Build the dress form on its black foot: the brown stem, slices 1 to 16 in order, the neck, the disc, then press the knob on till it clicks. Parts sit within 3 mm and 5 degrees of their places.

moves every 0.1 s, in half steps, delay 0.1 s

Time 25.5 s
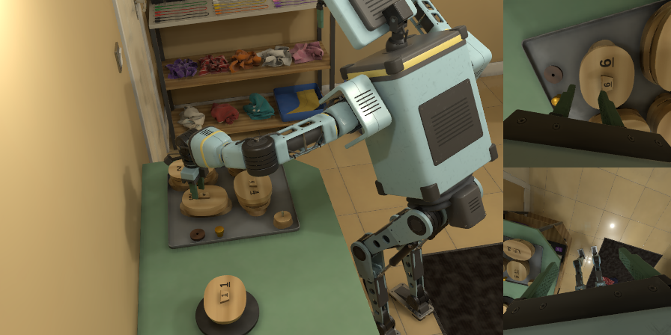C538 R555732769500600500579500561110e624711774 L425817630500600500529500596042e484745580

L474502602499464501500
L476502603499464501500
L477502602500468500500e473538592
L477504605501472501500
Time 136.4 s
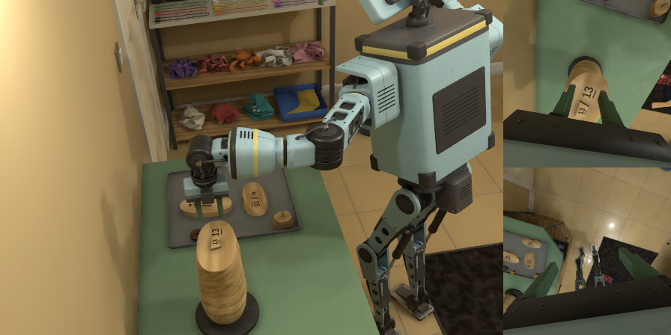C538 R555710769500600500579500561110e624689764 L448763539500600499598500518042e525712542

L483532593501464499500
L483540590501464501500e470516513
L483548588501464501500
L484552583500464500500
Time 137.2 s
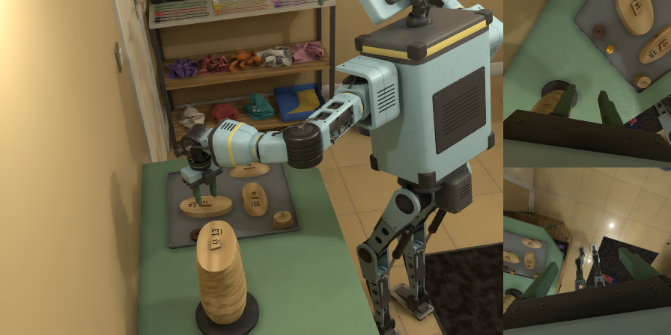C538 R555710769500600500579500561110e624689764 L440781577500600499576501565042e512716550

L486562576500464500500
L486562576501464501500
L484562578501464501500
L484562578500464500500
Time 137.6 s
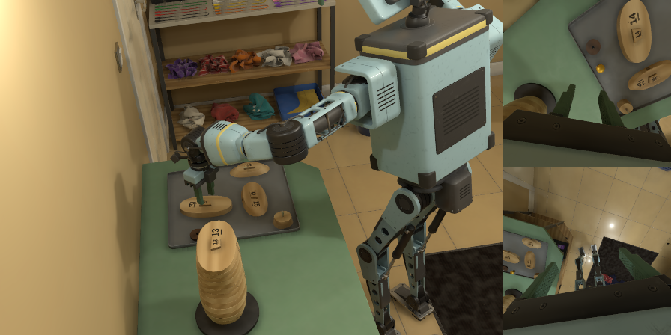C538 R555710769500600500579500561110e624689764 L437795593500600499556501583042e502718558

L484562578500466500500
L486562576501466501500
L487562578501464501500
L486562579500464500500
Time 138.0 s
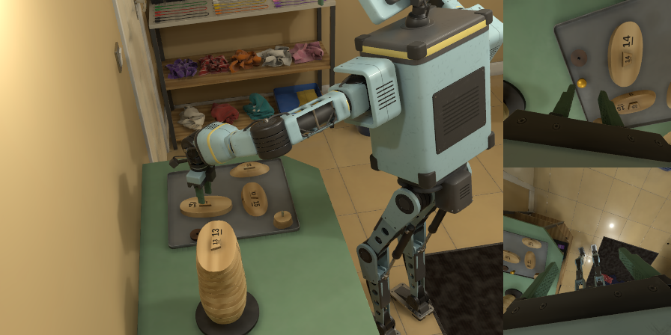C538 R555710769500600500579500561110e624689764 L433808610500600499532501595042e491722570

L484564578500466500500
L484568578501470501500
L486572576501478501500e470536583
L487574572500486500500e476540589
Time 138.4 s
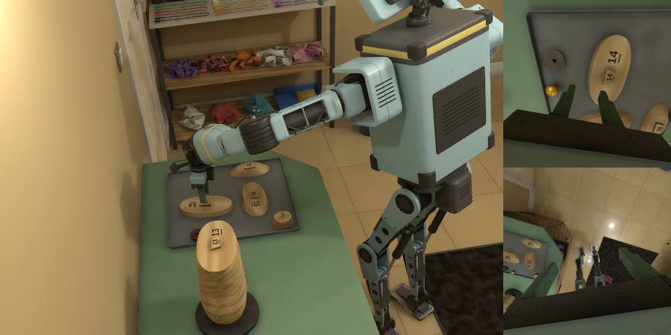C538 R555710769500600500579500561110e624689764 L430822627500600499507501600042e483730586

L489568557e484542581
L494560528499498501500
L497540508
L500520500
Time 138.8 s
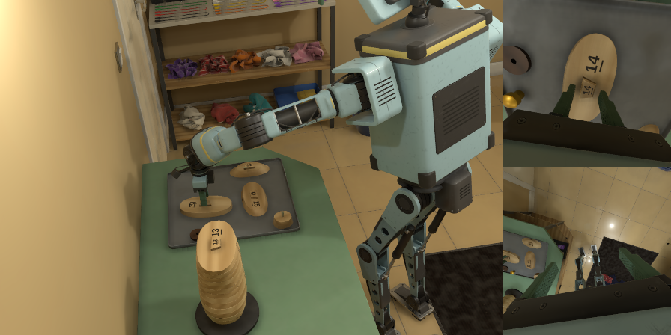C538 R555709769500600500579500561110e624689764 L428837639500600499501501600042e479738602

L500504500501500501500
hold
hold
L500498500500500500460
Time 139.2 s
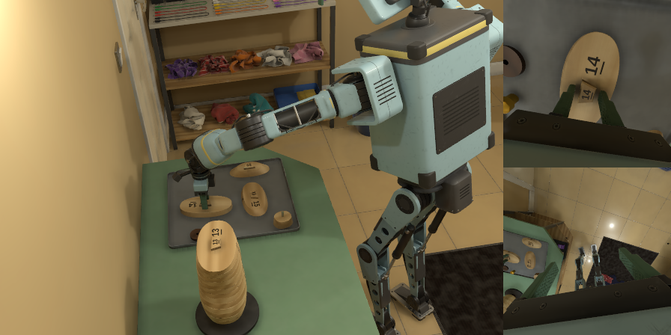C538 R555710769500600500579500561110e624689764 L428840639499600499501501600042e480740603

L500498500500500500460
L500500500500500500466
hold
L500500500
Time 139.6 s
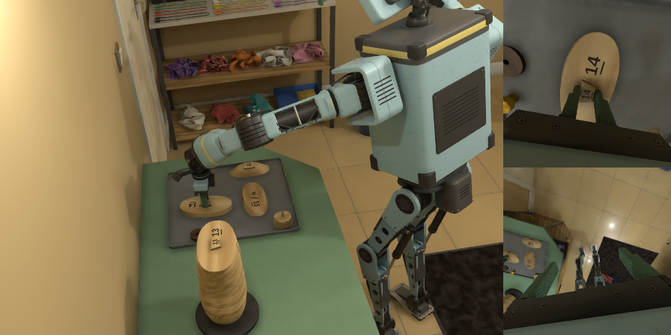C538 R555710769500600500579500561110e624689764 L428839639499600499501501600025e480740603

L500498500
L500486497
L501464493
L504440476500504500500
L509422455500510500500
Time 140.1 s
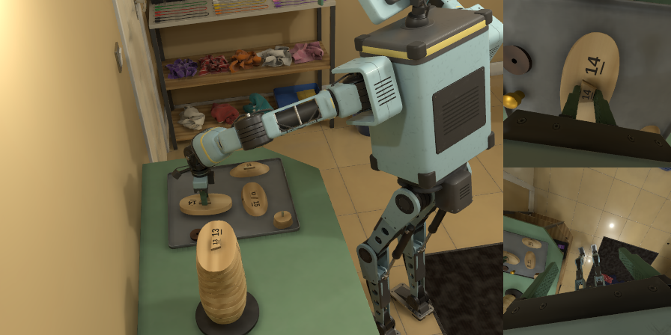C538 R555710769500600500579500561110e624689764 L428834638499600499501501600025e480737600

L513414436501518499500
L514416429500528497500
L514418424499534499500
L514418424500536500500
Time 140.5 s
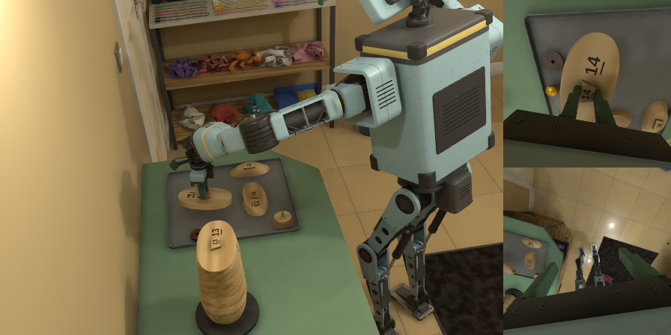C538 R555710769500600500579500561110e624689764 L431816624499600499517501599025e484728583

L514420424500536500500
L514422424499538499500
L514422421499538499500
L516422422501538499500e551486441
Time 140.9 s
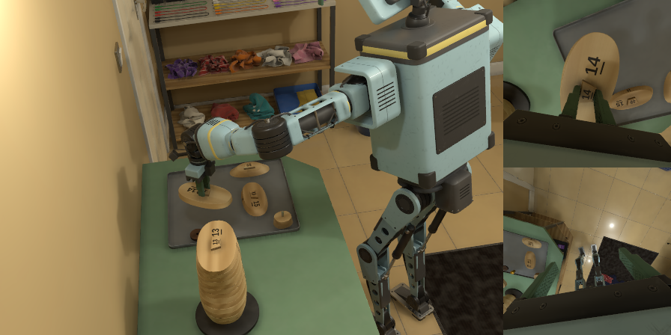C538 R555710769500600500579500561110e624689764 L434799607499600499543501590025e493721567

L516422422501538499500e551490446
L514424424499538499500e544496456
L513420422500538500500
L514424421500538500500
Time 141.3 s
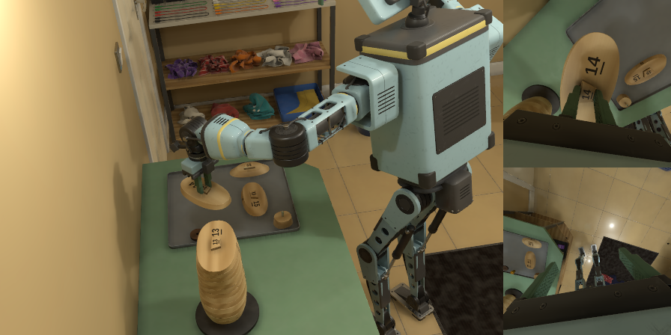C538 R555709769500600500579500561110e624689764 L437782591500600500567500574025e504719556

L516430417499536499500
L516430414500538500500
L517438410500538500500
L519446405499538501500
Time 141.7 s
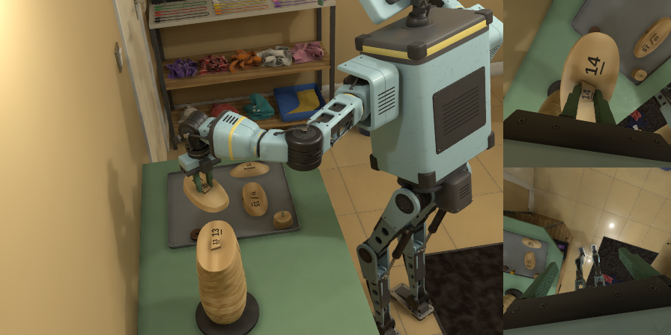C538 R555710769500600500579500561110e624689764 L441767573500600500585500553025e513717549

L519456400499538501500
L520466395499538499500e531498483
L520478395499536499500
L520490393500536500500
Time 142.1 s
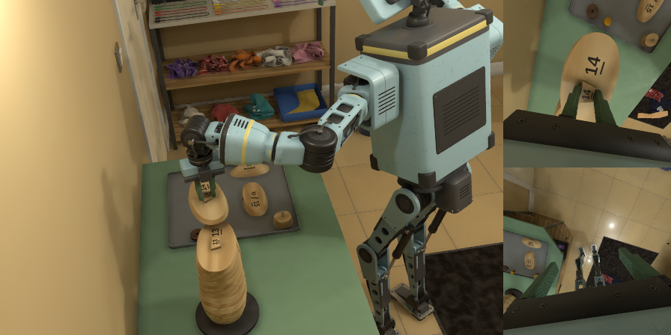C538 R555710769500600500579500561110e624689764 L446758551500600500596500527025e521715544

L520498390500530500500
L520504390499522501500
L519514402499516501500
L514526426
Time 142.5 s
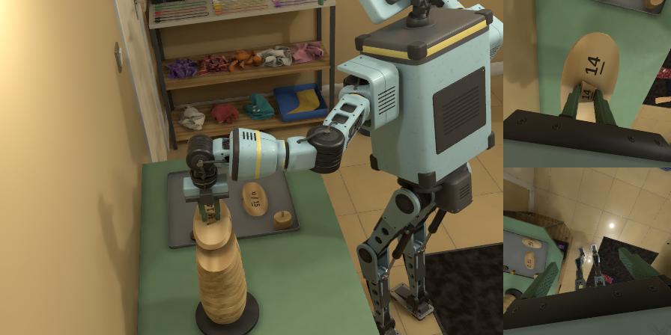C538 R555710769500600500579500561110e624689764 L451758528500600500600500508025e525714542

L509526455
L503514480
hold
hold
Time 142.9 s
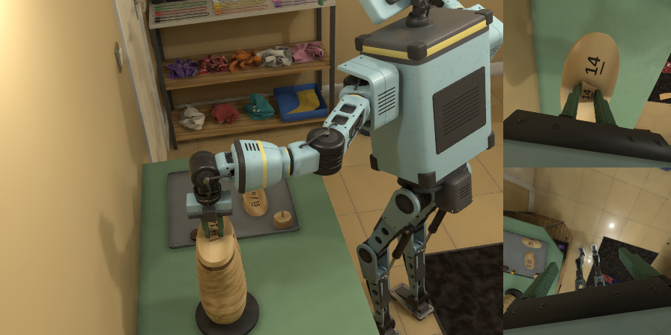C538 R555710769500600500579500561110e624689764 L452763519500600500600500506025e526715542

hold
L500502500
L499508501499500499500
L499512501
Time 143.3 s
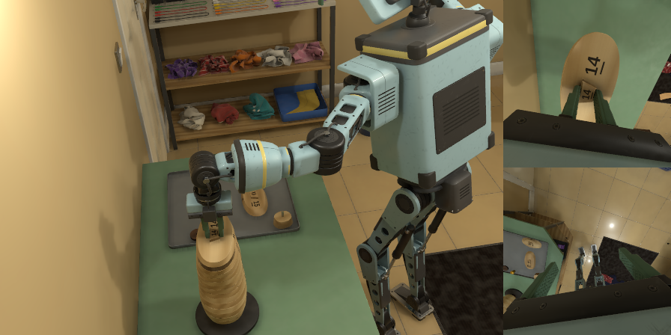C538 R555710769500600500579500561110e624689764 L452763519500600500600500506025e526715542

L500514503
L501514501
L500514500
L500508500
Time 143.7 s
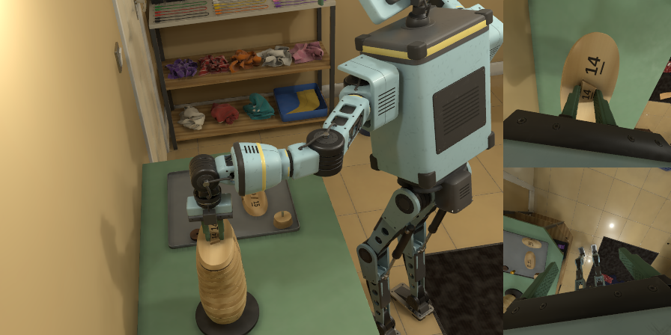C538 R555710769500600500579500561110e624689764 L452766520501600499600499506025e526716542

hold
hold
L500502500500500500517
hold
hold
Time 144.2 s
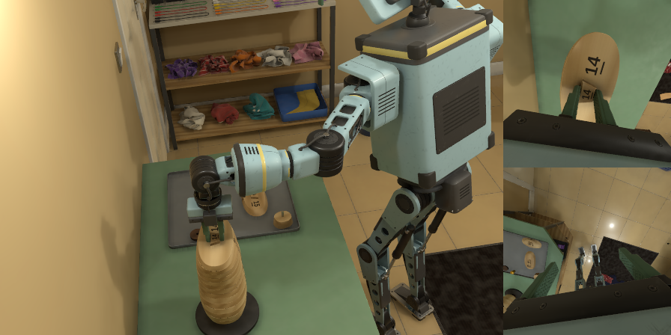C538 R555710769500600500579500561110e624689764 L452767520501600499600499506026e526717542

hold
L499496501
L500472508
L499448521
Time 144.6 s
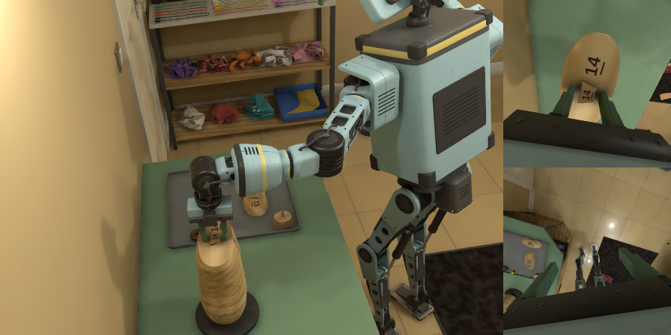C538 R555710769500600500579500561110e624689764 L452767520501600499600499506042e526717542

L500442551
L498450581
L500460596
L500470602500498500500e504480501
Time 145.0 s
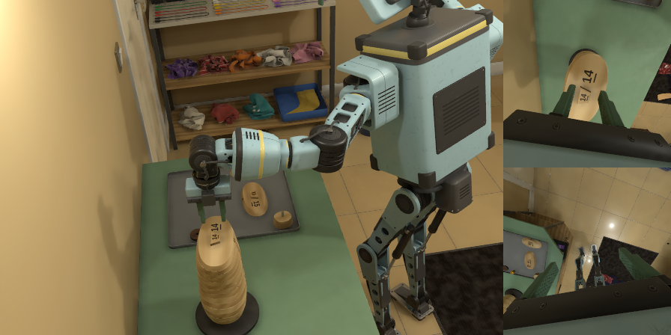C538 R555710769500600500579500561110e624689764 L452756530500600499600500506042e527713541

L504482606e500480503
L505494607501498499500
L508510608503498500500
L508524605503496500500
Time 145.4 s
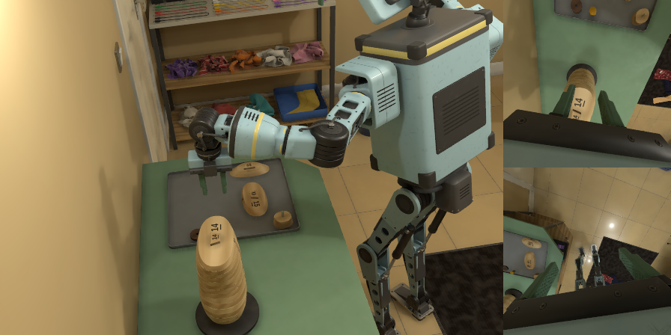C538 R555710769500600500579500561110e624689764 L452751552500600499600500507042e527710542

L508536602
L510546598500498500500
L513556592500498500500
L513562586
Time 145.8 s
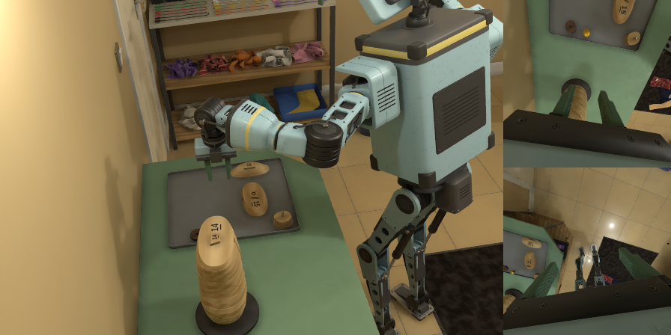C538 R555710769500600500579500561110e624689764 L454758574500600499600500509042e524711543

L514566585501498499500e472516514
L514568582501496499500
L514570579
L517572576501498501500
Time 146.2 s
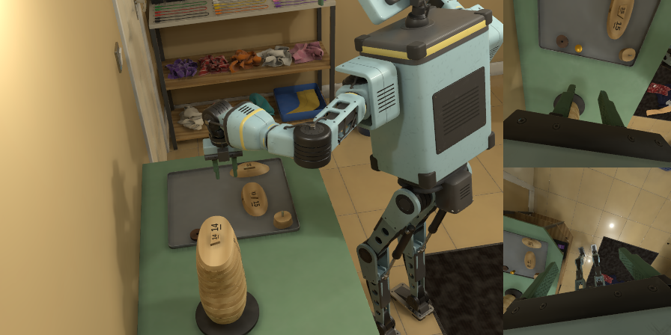C538 R555710769500600500579500561110e624689764 L456773592500600499599500511042e517713546

L517574574501498501500
L517576574500498500500
L517578574500498500500
L520578571
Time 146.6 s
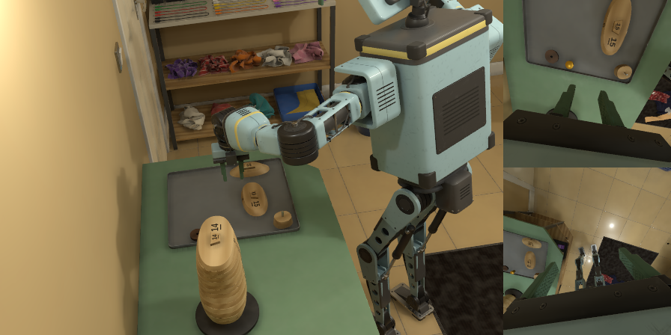C538 R555710769500600500579500561110e624689764 L459789609500600499599500513042e508715552

L521578569501498501500
L521576569501496501500
L521578569
L520578568500498500500
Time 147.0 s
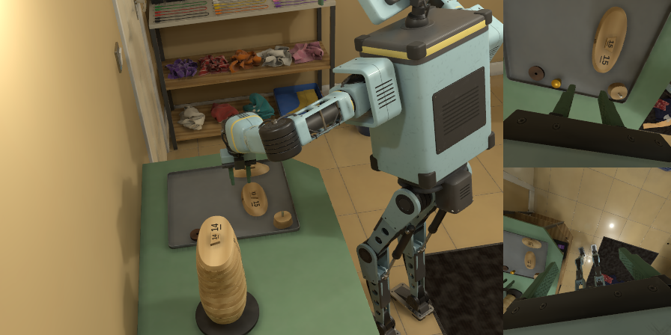C538 R555710769500600500579500561110e624689764 L463806624499600499599501515042e497719563

L521580567500498500500
L521580567
L522580562e464538572
L521580555e470536572
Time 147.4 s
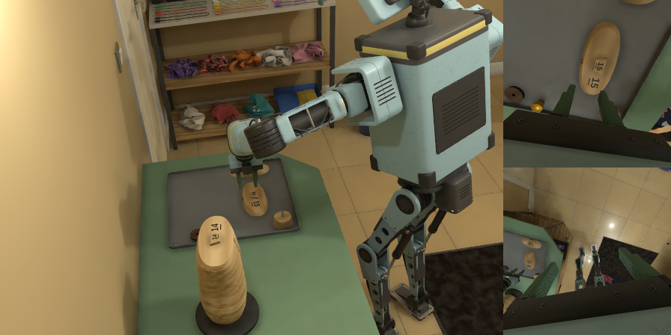C538 R555710769500600500579500561110e624689764 L468823639499600499599501516042e487727577

L511568537
L506554514
L501530504
hold
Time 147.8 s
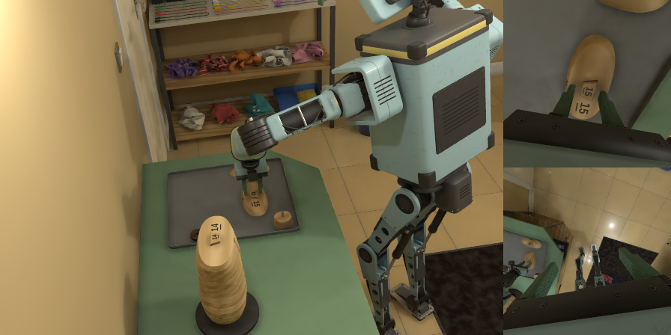C538 R555710769500600499579500561110e624689764 L471838647499600499599501516042e482734589

hold
hold
L500500500500500500460
L500500500500498500460
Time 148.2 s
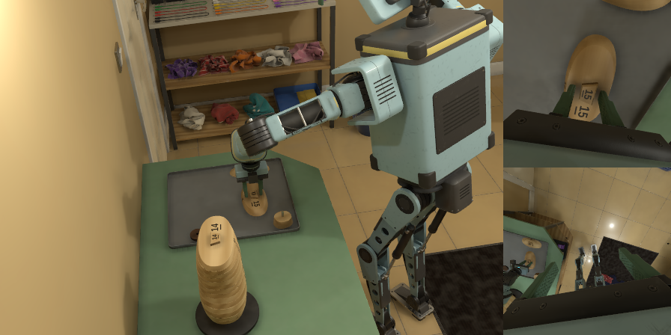C538 R555710769500600500579500561110e624689764 L471839647499600499599501516042e482735589

L500500500500500500465
hold
hold
L500498500
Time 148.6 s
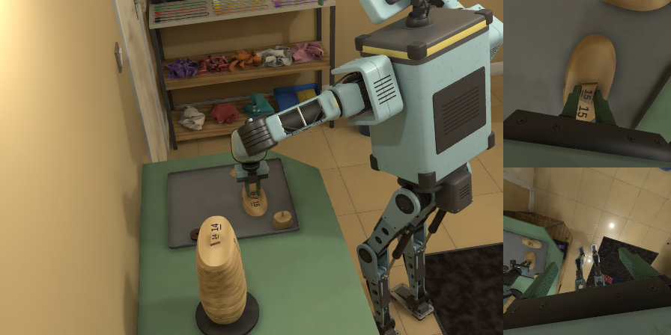C538 R555710769500600500579500561110e624689764 L471839647499600499599501516025e482735590

L500492500
L500476497500498500500
L497456492500496500500
L490432476500488500500
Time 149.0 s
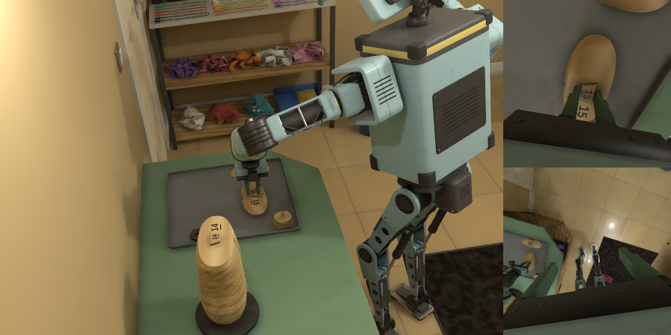C538 R555710769500600500579500561110e624689764 L471836647499600499599501517025e483734588

L485416456500478500500
L479414439501462499500
L478422432501446499500
L476426425500436500500
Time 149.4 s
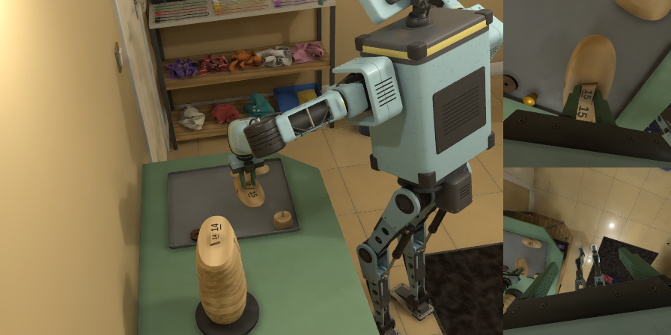C538 R555710769500600500579500561110e624689764 L467819636499600500593501538025e488726575

L475430421500432500500
L476432419500430500500e552476439
L475432418499430499500e554482444
L476434417499430499500e554484449
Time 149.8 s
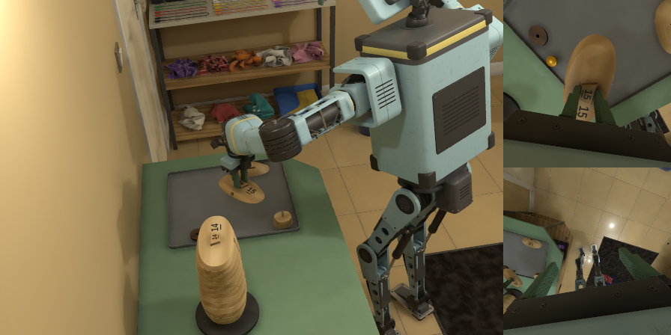C538 R555710769500600499579500561110e624689764 L462804619499600499562501578025e499719561

L478432415500428500500e555484451
L480434415500430500500
L480434415500430500500
L483436418499430499500
